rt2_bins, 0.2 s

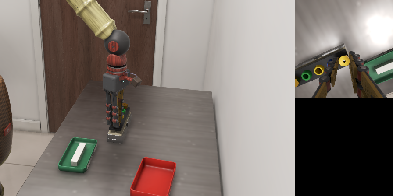R 645 -88 91, 1 0 -100, -43 -90 0, 24. Camera 821 -1221 747, -6 89 -45, 99 9 5

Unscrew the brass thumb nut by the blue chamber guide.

0 128 128 128 127 127 133 179
